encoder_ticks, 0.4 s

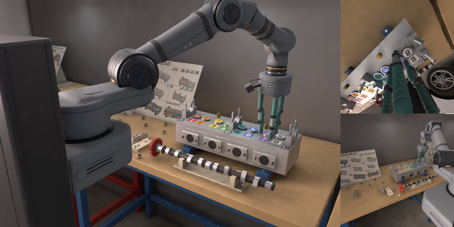R joints 8 20 55 65 -18 69 -48, 640 -240 952, 1 1 -100, 1 -100 -1, 41. Torso joints 822. Base. Camera -318 -538 1359, 75 56 -34, 60 -80 0
2139,2271,2676,2789,1839,2838,1507,41,822,0,0,2048

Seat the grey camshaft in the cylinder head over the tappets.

2096,2320,2636,2828,1838,2837,1576,41,821,0,0,2048
